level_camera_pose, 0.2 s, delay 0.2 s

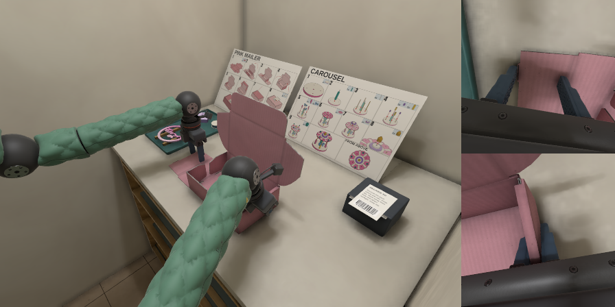R 86 569 510, 35 89 29, 64 0 -77, 9. L -145 574 795, 4 100 -2, 57 -4 -82, 61. Base. Camera 589, -2 58 81, 100 3 0
R522642377535589529564500423009 L464643449504600498557496418061 B500500500

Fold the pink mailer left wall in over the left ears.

R522645378537588531564500424008 L464643447522597509559494420060
